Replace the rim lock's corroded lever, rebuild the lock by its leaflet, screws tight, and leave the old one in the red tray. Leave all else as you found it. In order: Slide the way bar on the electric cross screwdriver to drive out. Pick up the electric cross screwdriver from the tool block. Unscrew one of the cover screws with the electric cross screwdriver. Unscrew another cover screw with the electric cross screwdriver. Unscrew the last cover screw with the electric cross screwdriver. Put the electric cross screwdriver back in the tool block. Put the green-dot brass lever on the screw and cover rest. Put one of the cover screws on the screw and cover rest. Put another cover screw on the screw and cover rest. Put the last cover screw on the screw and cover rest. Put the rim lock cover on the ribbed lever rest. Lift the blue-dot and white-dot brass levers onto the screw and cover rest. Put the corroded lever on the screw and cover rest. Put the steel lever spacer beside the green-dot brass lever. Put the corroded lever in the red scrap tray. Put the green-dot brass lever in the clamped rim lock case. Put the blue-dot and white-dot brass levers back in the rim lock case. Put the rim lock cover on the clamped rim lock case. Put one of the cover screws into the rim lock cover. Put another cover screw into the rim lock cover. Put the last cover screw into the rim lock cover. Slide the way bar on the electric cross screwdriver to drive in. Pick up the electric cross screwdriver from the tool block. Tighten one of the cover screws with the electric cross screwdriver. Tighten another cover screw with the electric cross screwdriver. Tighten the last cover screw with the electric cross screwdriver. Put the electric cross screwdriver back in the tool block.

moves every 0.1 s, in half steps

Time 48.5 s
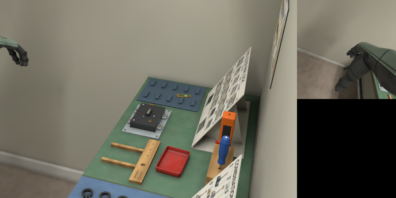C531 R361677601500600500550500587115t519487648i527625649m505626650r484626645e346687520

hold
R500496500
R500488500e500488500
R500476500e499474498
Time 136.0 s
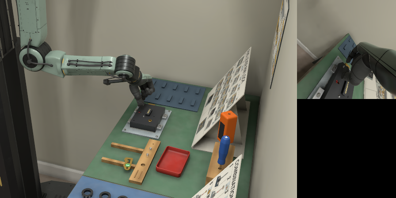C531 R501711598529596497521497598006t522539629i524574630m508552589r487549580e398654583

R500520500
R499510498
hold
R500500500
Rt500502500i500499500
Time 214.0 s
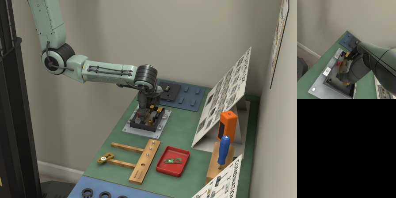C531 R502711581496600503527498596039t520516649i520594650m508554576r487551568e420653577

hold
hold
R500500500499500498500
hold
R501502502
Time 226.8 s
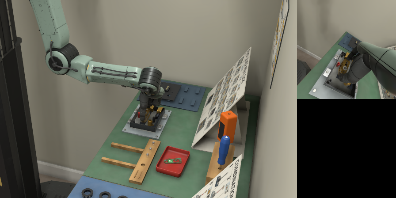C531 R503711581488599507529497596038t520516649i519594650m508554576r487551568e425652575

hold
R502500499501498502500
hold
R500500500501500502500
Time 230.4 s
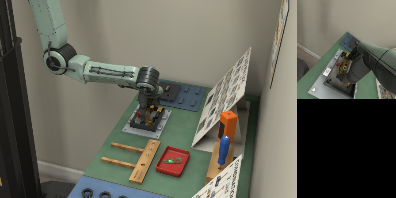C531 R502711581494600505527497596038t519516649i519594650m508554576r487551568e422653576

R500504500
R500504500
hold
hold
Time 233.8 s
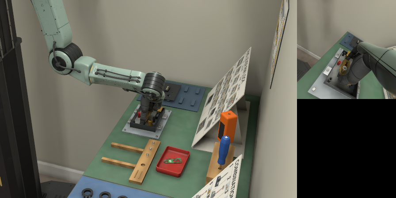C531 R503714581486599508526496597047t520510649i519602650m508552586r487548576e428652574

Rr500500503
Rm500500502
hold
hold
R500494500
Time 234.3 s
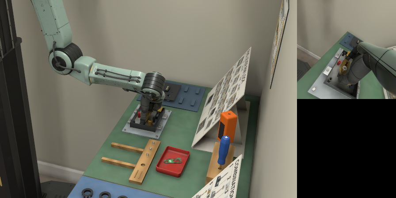C531 R503714581486599508526496597047t520510649i519602650m508552589r487548579e428652574

R500486500
R500476500
R497468499
R498468501
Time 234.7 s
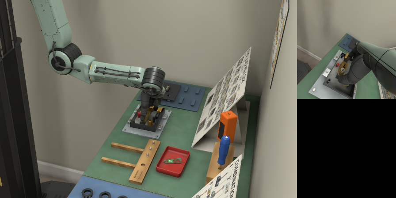C531 R503708581486599508526496597047t520511649i519602650m508552589r487548579e427652574

R500474500
R500486500
hold
hold
hold
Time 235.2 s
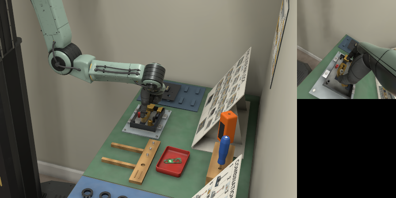C531 R503706581486599508526496597047t520511649i519602650m508552589r487548579e427652574

Rt500498500i500503500
Rt500491501i500511501
Rt500482500i501515500
Rt500481499i501518498
Rt500487498
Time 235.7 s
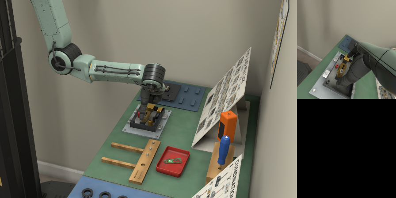C531 R503706581486599508526496597074t520493649i520619650m508552589r487548579e427652574

hold
hold
hold
R511500526499500498500t500502501i500498501
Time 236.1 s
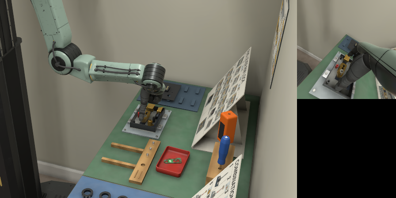C531 R503706581486599508526496597081t520487648i520624649m508552589r487548579e427652574

R522502554498500496500t500505501i500495501
R530504579497502495500t500508501i500492501
R537504591498504492500t500510500i500491500
R539504599498502492500t500509500i500490500
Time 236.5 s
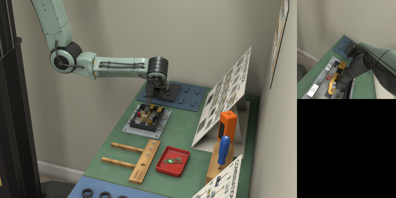C531 R509707596489599506527497596068t520496650i520614650m508552589r487548579e428652578

R539504599498502492500t500507499i500490500
R539504599500504491500t499505499i499490499
R540504597500504491500t500507500i500490493
R540502598499504489500t500508499i500490487
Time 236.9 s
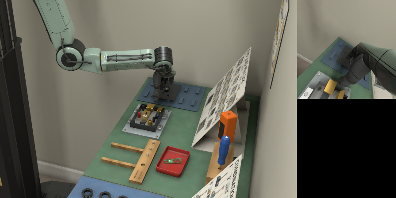C531 R517708615493600504528498596054t519504649i520602649m508552589r487548579e432651582

R539504599499502489500t500510494i502491484
R537512591500502491500t501511486i501497492
R532522578501502493500t502511482i501497494
R519532549501502493500t501504490
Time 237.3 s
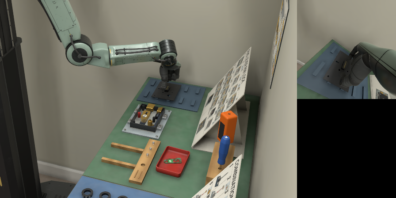C531 R526711638499600502529498596032t521520635i521591633m508552589r487548579e439649588

R508534520t501503493
R502522504t500501501i500499500
Rt500500499
Rt499499501i500499499
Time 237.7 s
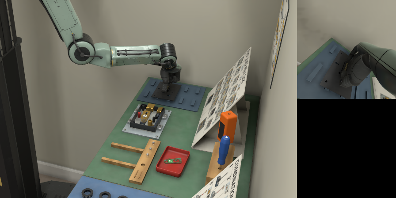C531 R527716640501600502530497595029t522523631i522589631m508552589r487548579e439648589

Rt500501498i500500499
hold
hold
R500506500
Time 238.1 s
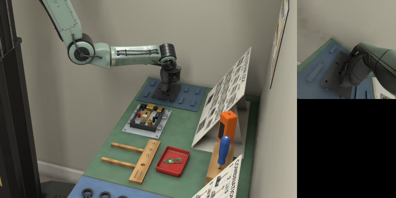C531 R527716640501600503530497595028t521524629i522589630m508552589r487548579e439648589

R501512502
R502514504501500502500
R502512504
hold
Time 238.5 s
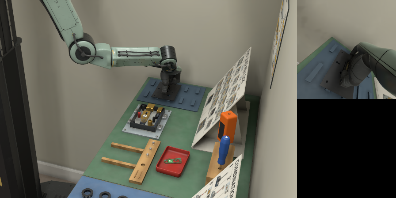C531 R527718641501600503530497595028t521524629i522589630m508552589r487548579e440648590

hold
Rt500499500i500499500
Rt500499501i500495501
hold
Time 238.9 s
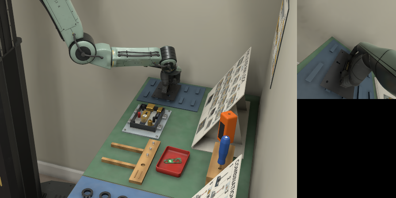C531 R527719641501600503530497595028t521523629i522588630m508552589r487548579e440648590

Ri501495500
Ri501494500
Rt500501500i500498499
Rt501506498i501495497m500500498r500500498
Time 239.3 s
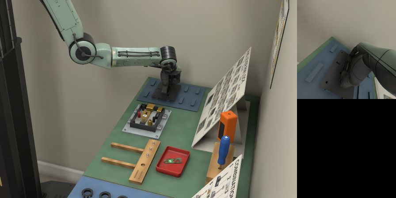C531 R527719641501600503530497595025t522522630i523582631m508552589r487548579e440648590

Rt501511497i502491496m500500496r500500496
Rt501512497i502490496
Rt501512496i502487496m500500496r500500497
Rt501513496m500500496r500500497
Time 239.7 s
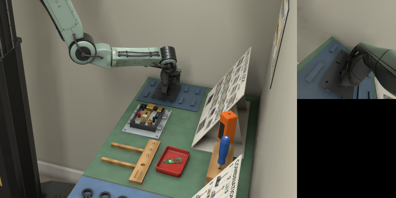C531 R527719641501600503530497595023t522525630i523582630m508552585r487549575e440648590

Rm500500496r500500497
Rm500500496r500501497
Rm500500496r500501497
R500494500
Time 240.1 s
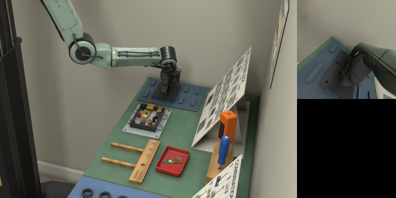C531 R527718641501600503530497595023t522525630i523582631m508552579r487549571e440648590

R499484498m500501497r500501497
R498476492
R494472480
R490466464t500512495m500501499r499502499
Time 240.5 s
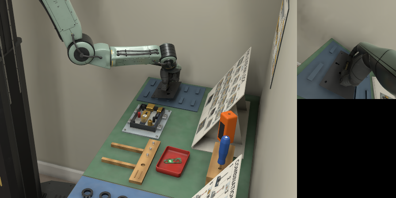C531 R527714639501600503530497595023t523526630i523582631m508553576r487550568e438649589

R486462451
R482468444
R479474439
R475484432
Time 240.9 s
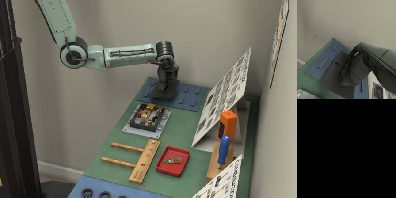C531 R524708629501600503530496595023t523526630i523582631m508554576r486552567e433651585

R472492425
R470498421
R469498419
R467498420498500501500
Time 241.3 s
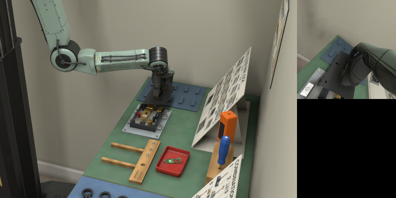C531 R516707610501600504530496595023t523526630i523582632m508554576r486552567e426652581

R470498421
R470498421
R471498423
R474504433
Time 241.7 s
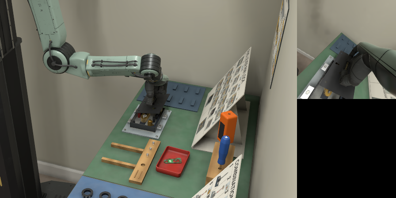C531 R509706593501600504530496595023t523526630i523582632m508554576r486552567e421653579

R480508445
R488510459
R490510469
R495506482
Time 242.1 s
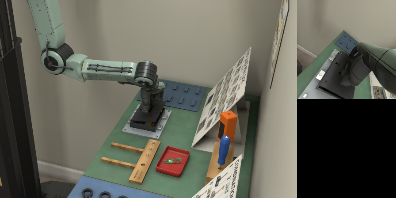C531 R506709583501600503530496595023t523526630i523582632m508554576r486552567e420653577

hold
hold
hold
R501500502497498499500t499511495i502486494
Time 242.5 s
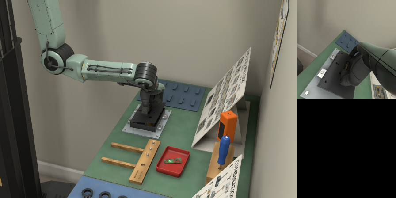C531 R506709582501600503530497595023t523526630i523582632m508554576r486552567e420653577

R499502503
R498502501498498501500
R498502501496496502500
R498504501
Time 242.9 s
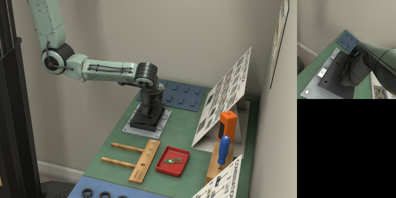C531 R506710582500600501528499596023t523526630i523582632m508554576r486552567e420653577

R499508503
R500508500
R502506499
hold
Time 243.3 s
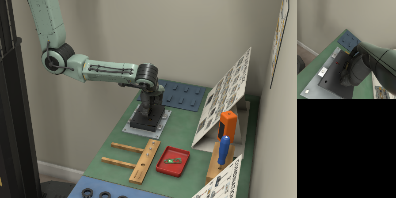C531 R506712582500600500527500596023t522526630i523582632m508554576r486552567e420653577

R500500500
hold
hold
R497498499500502500500
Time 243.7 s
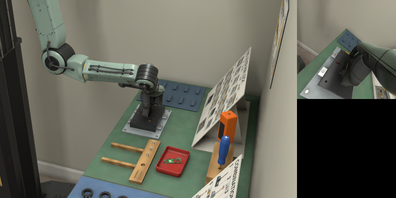C531 R506712582500600500528500596023t522526630i523582632m508554576r486552567e420653577

R497498499500504500500
hold
hold
hold
R502498499500502500500
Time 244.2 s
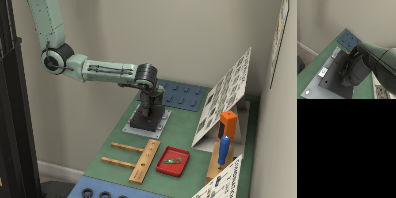C531 R506712582500600500529500596023t522526630i523582632m508554576r486552567e420653577

hold
hold
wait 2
R500500500t499506498i501493497
Rt499500500i500499500
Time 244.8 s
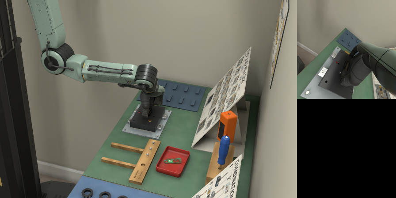C531 R506712582500600500530500595023t522526630i523582632m508554576r486552567e420653577

Rt500499500i500501500
hold
Rt500498500i500502500
Rt500497499i499506499m500499506r500498505
Rt500497500i499506499m500499507r500499506
